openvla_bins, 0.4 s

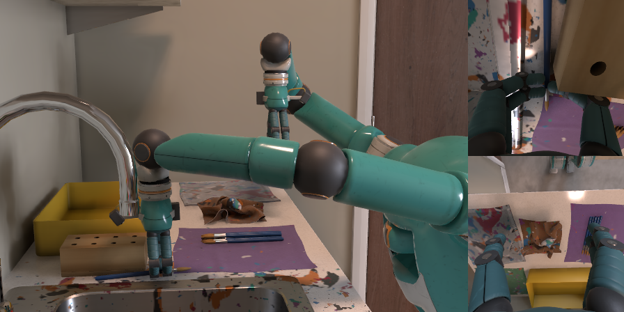R 102 -25 1407, 1 98 18, 11 18 -98, 126, tips 0 -75 146, 12 74 147, -12 74 147. L -137 217 1068, 3 98 19, -20 -18 96, 3, tips 0 11 129, 12 -10 130, -12 -8 130. Base. Camera 412, -1 -98 -18

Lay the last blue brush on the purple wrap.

128 128 128 128 128 128 255 128 128 128 128 128 128 128 128 128 128 123 127 128 128 128 0 128 128 128 128 128 128 128 128 128 128 128 128
